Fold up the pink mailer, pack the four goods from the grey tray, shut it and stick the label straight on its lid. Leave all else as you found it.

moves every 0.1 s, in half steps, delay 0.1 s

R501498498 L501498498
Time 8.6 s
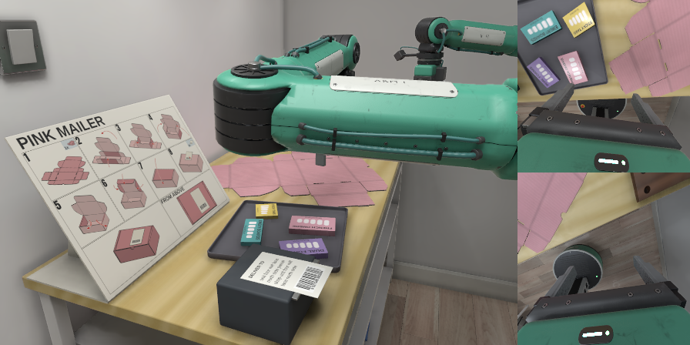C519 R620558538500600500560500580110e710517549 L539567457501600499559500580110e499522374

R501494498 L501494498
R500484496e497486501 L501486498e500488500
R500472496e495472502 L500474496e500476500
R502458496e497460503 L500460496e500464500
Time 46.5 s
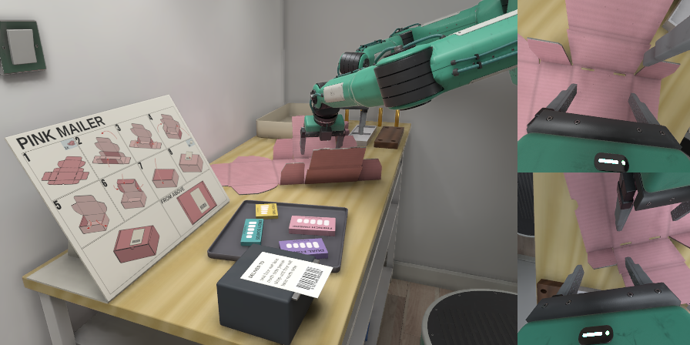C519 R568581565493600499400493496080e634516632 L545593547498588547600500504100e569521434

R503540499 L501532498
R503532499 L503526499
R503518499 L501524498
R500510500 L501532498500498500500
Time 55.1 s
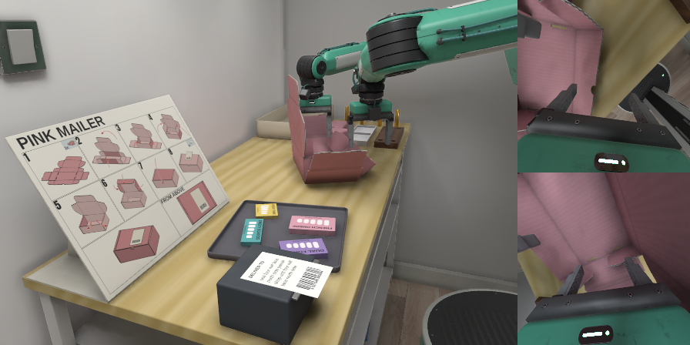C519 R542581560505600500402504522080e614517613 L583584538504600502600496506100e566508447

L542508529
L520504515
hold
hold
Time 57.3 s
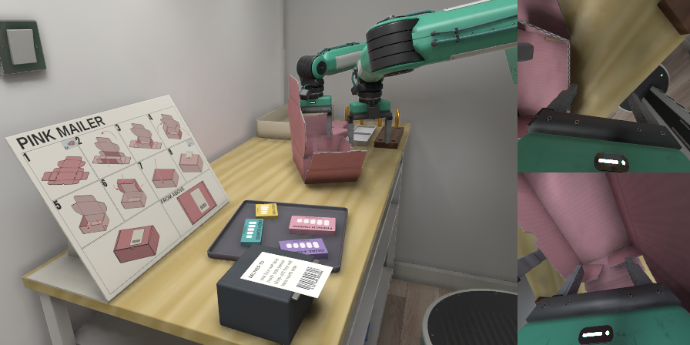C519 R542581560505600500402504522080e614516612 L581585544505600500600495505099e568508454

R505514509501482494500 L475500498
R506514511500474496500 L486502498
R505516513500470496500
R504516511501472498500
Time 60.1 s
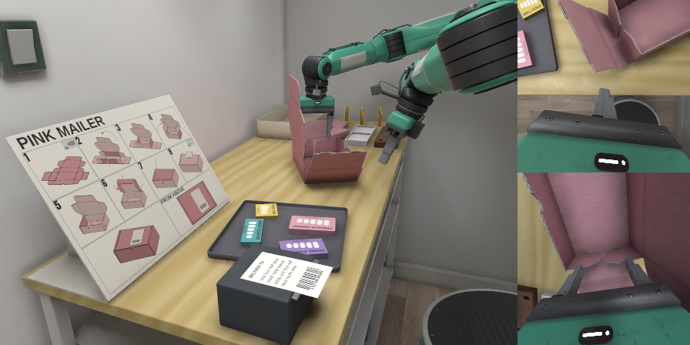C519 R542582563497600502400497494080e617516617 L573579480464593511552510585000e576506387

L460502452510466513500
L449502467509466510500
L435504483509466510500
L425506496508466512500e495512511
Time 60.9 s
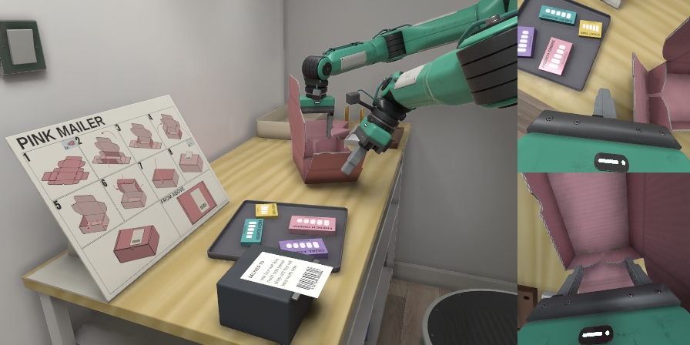C519 R542582563497600502400497494080e617516616 L547581471445584500503502600000e580510380

L465496520
L488486532501496503500
L498466549
L498452565
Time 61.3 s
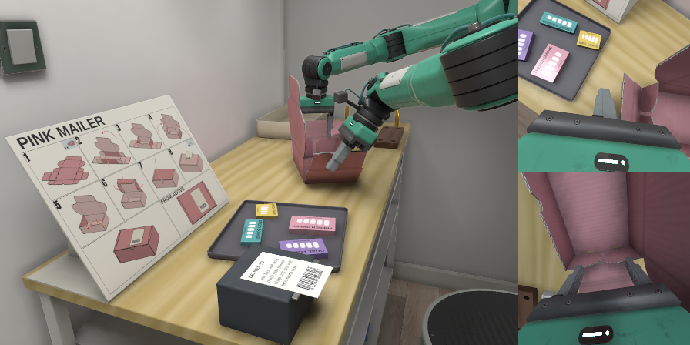C519 R542582563497600502400497494080e617516617 L540580475443582497495500600000e578512386

L497452577e465484570
L496462583e466486579
L497474588e470496583
L498484584e477504584
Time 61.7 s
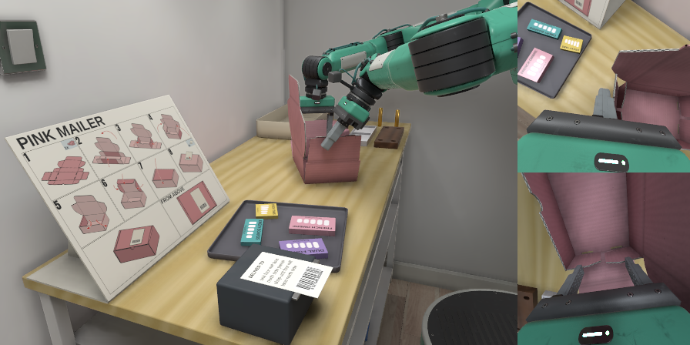C519 R542582563497600502400497494080e617516617 L539571492443582497495500600000e571509400

L498490554
L500496520
hold
hold
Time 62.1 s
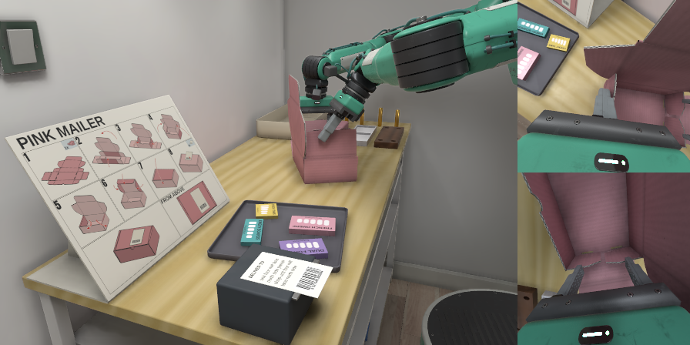C519 R542582563497600502400497494080e617516617 L539569501443582497495500600000e568510411

L500500500500500500540
L500500500500500500540
L500500500500500500540
L502500501500500500540
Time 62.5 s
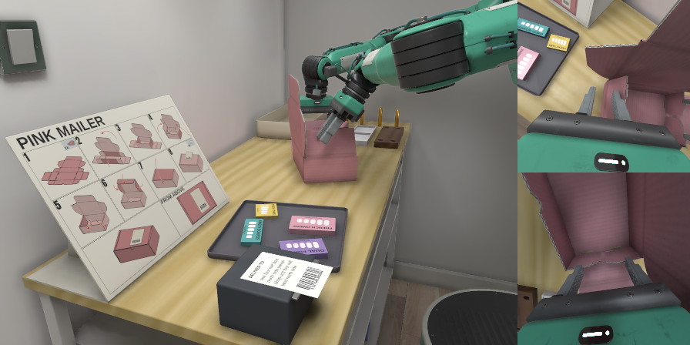C519 R542582563497600502400497494080e617516617 L539569501443582497495500600042e568510411

hold
hold
L500506504
L501516507
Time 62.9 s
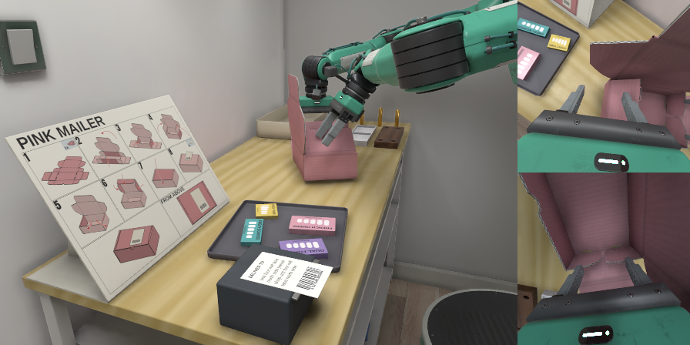C519 R542582564497600502400497495080e617516617 L539569501443582497494500600071e568510411

L500530515
L499544528
L498552534
L498558530e503528534
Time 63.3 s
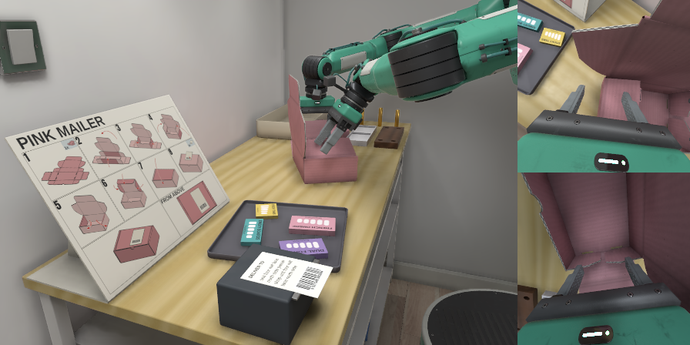C519 R542582563497600502400497494080e617516617 L539577505442582497494500600071e568514414

L499558517e505526524
L500554504e506524511
L501548494
L502542486
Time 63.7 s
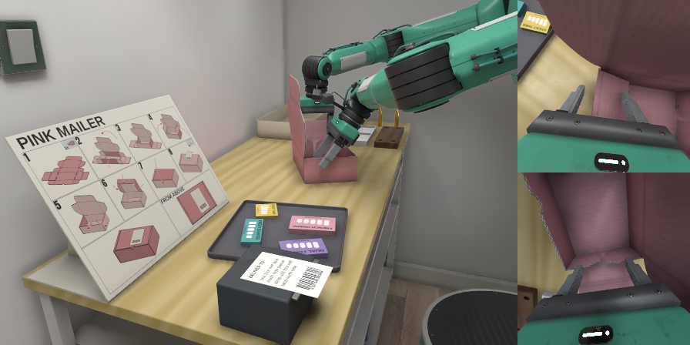C519 R542582563497600501400497494080e617516616 L538588508442582497495500600072e569519419

L501530483
L500520485
L500512489
hold
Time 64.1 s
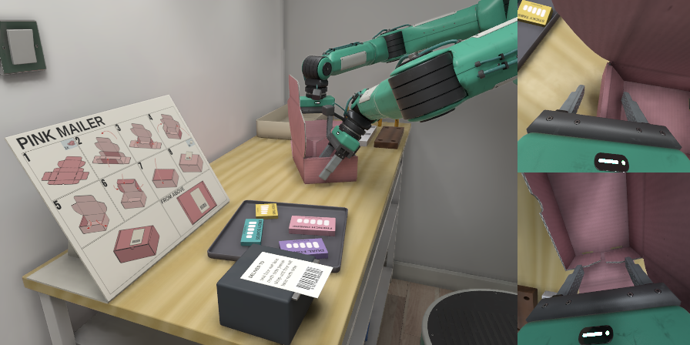C519 R542582563497600501400497494080e617516616 L539594505442582497495500600072e570523417

hold
hold
L500500500500500500460
L500500500500500500460
L500500500498500499460
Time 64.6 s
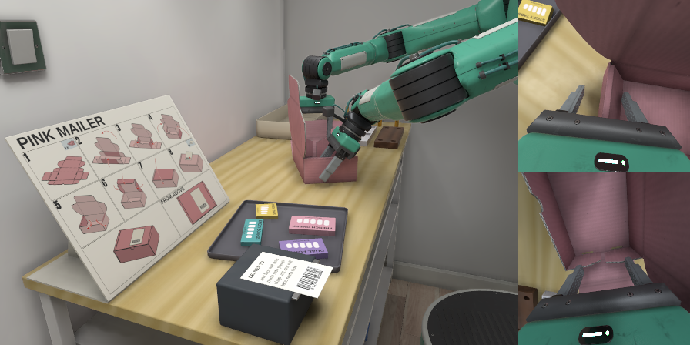C519 R542582563497600501400497494080e617516616 L539594505442582497495499600066e571523416

L501498498498500499460
L498500490498498499473
L498502495
L499504502
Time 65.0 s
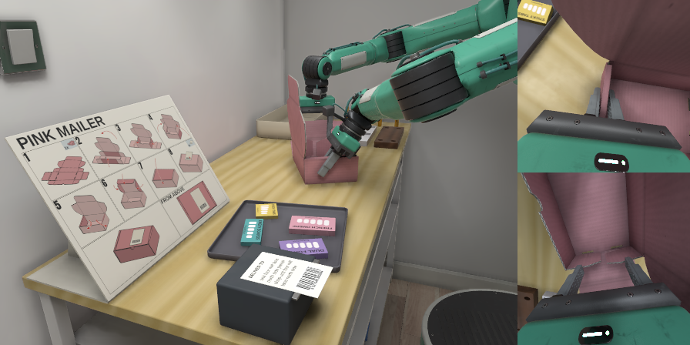C519 R542581563497600501400497495080e617516616 L539594504443582497494499600009e571523416

L500504500
R503520503
L501504498502502501500
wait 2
L500512500502502501507
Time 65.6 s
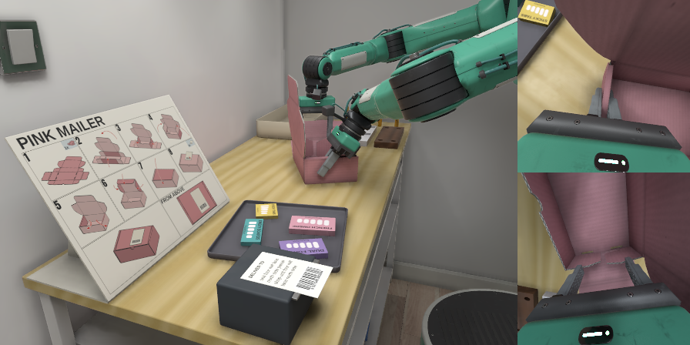C519 R542582563497600501400497495080e617516616 L539594504443582496494501600009e570523417

L501522498
L499532497
L499540497501502498507
L499540497e506514502
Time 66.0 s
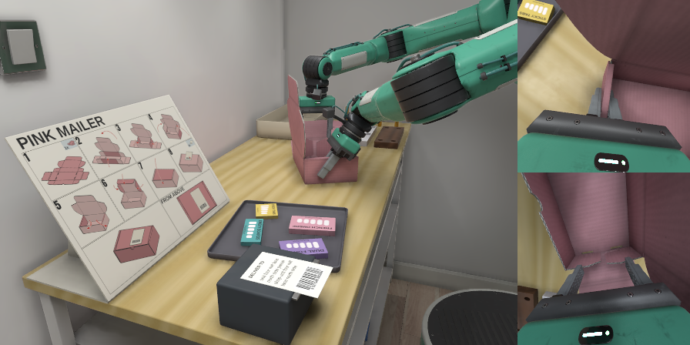C519 R542582563497600501400497495080e617516616 L539596504443582496494501600010e571524417

L498536499e503510503
L496536498
hold
hold
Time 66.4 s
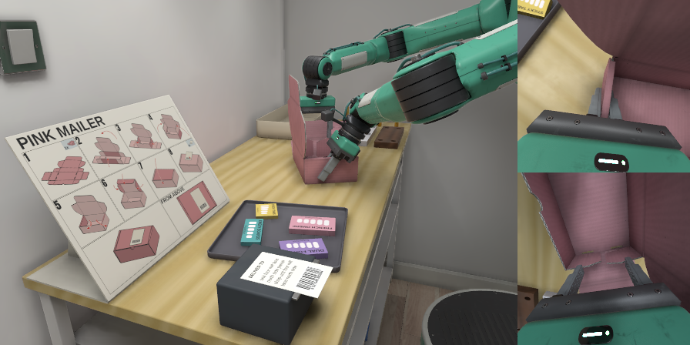C519 R542582563497600501400497495079e617516616 L539597504445583496494500600010e571524417

R505494504499504502460 L496520498
R507470505498510506460 L496508498
R504442511494520508460e518474529 L496506498
R507428514491526511460
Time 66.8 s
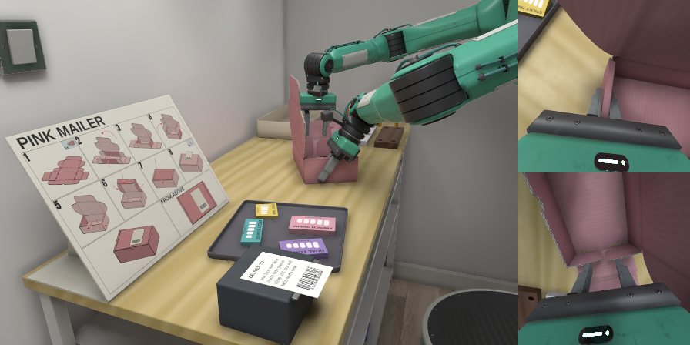C519 R543578564495600500400495500039e618516618 L539597504445584497495500600009e571524417

R506434522489530510464
R502450529489532510500
R498462534487534510500
R496468535487534510500
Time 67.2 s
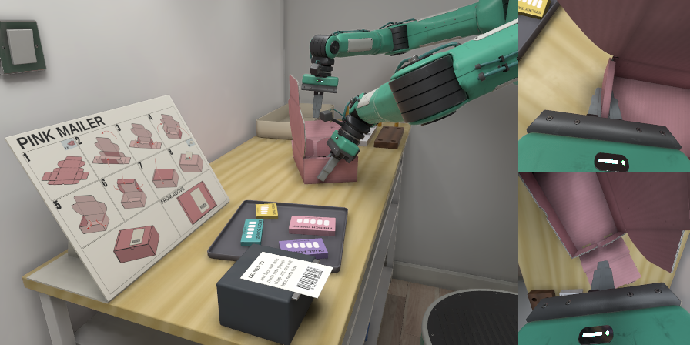C519 R544565569486599494404488523000e624511626 L539597504445584497495500600009e571524417

R495474537487534510500
R492478538487534510500
R490484544488534508500
R487490545490534509500
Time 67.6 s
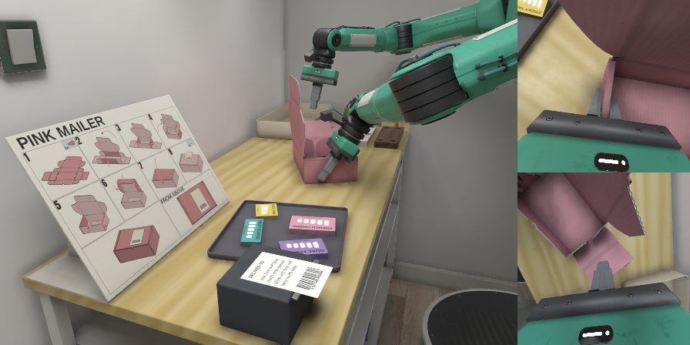C519 R542560577477597489414485548000e631511632 L539597504445584497495500600009e571524417

R485496546489534510500
R484500547487534510500e526504516
R483502549487534510500e526502516
R484504547489534510500
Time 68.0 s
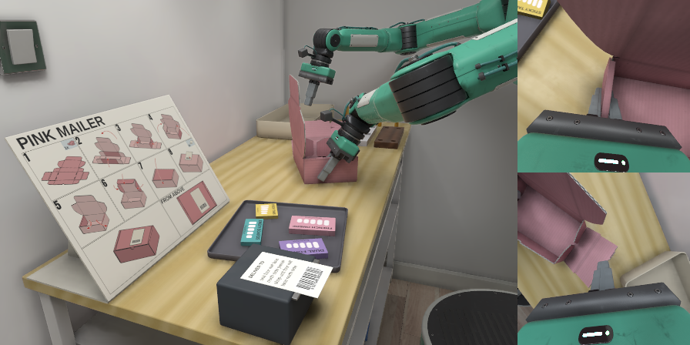C519 R539559588468594487430485570000e637512636 L539597504445584497495500600009e571524417

R486512537489534510500
R487520529487534510500
R490532518487532510500
R492542509489532510500
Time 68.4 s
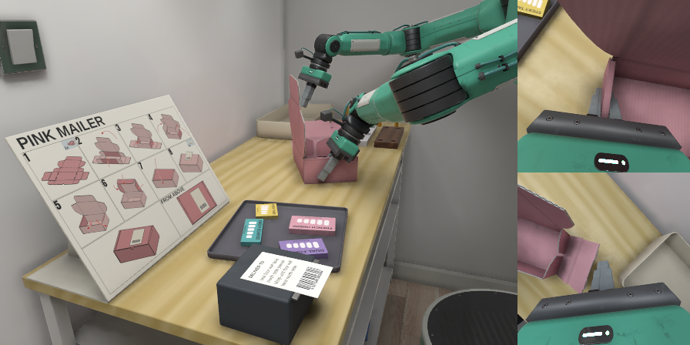C519 R536563596458590488450488586000e643514639 L539597504445584497495500600009e571524417

R493548501489534510500
R493550497487534510500
R493550495487534510500
R495550496489534510500
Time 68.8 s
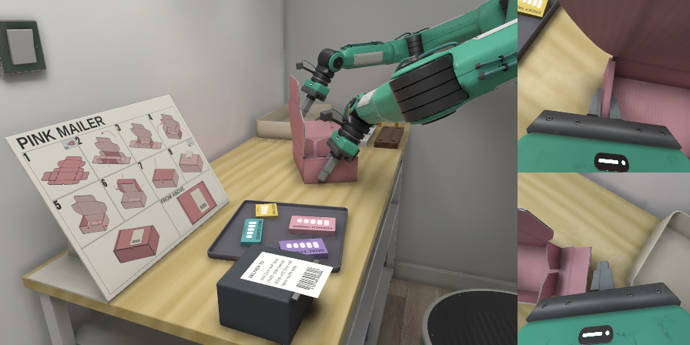C519 R534573597449586491474494596000e646520638 L539597504445584497495500600009e571524417

R495544496490530509500
R496534494492524508500
R498514484496514505500e493512491
R503490468
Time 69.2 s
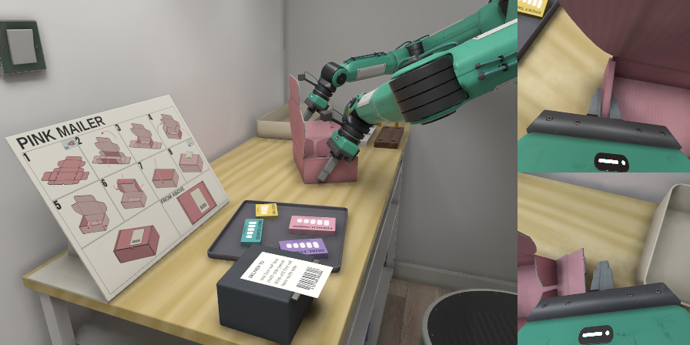C519 R532582596443582497494500600000e647527636 L539597504445584497495500600009e571524417

R503460449
R503440432
R505438417
R507450409
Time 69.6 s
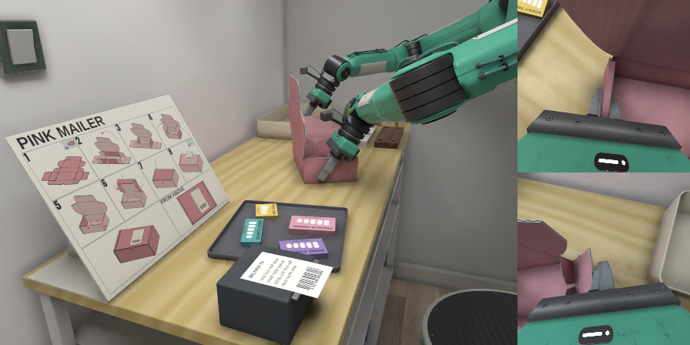C519 R533573585443582497494500600000e644526635 L539597504445584497495500600009e571524417

R505468402e453504469
R506480405
R505490439
hold
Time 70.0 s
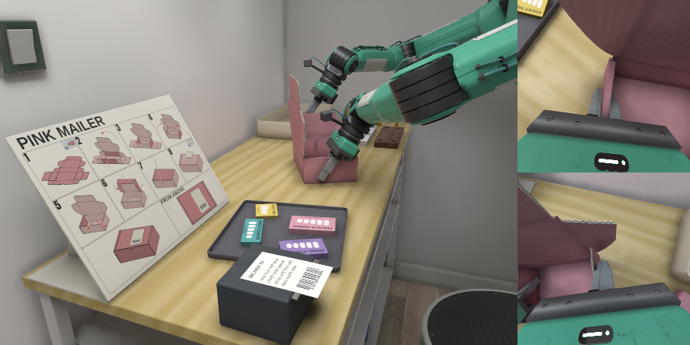C519 R534567565443582496494500600000e635527629 L539597504445584497495500600009e571524417

R501498498
hold
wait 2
R502498496
hold
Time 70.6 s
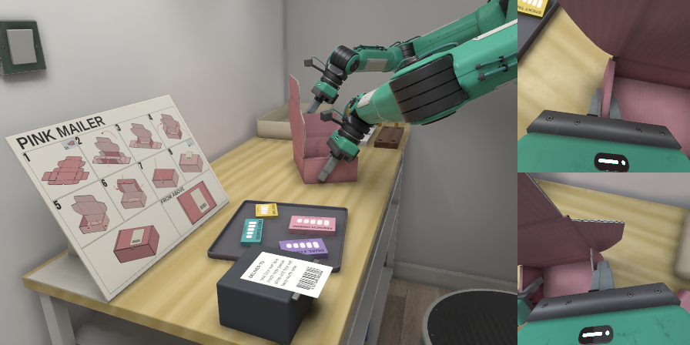C519 R534567565443582497494500600000e634527627 L539597504445584497495500600009e571524417

R502498496
R503498497
hold
hold
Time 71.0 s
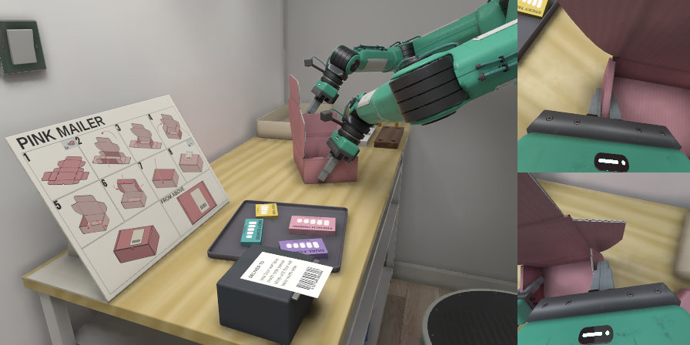C519 R534567564443582496494500600000e634527627 L539597504445584497495500600009e571524416

R501498498500500500540
R501498498500500500540
R501498498500500500540
R501498498500500500540
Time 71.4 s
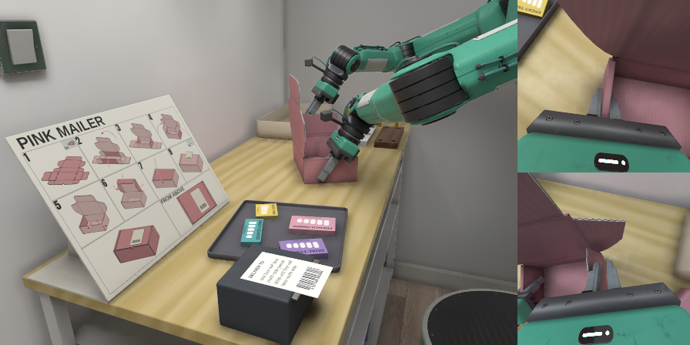C519 R534567564443582496494500600023e634527627 L539597504445584497495500600009e571524416

R502498496500500500531
R502498496
hold
hold
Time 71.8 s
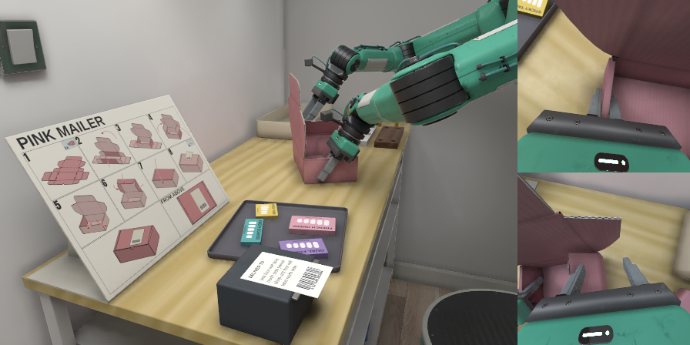C519 R534567565443582497495500600072e634527627 L539597504445584498495499600009e571524416

R501504494
R500516489
R501530483
R503544473
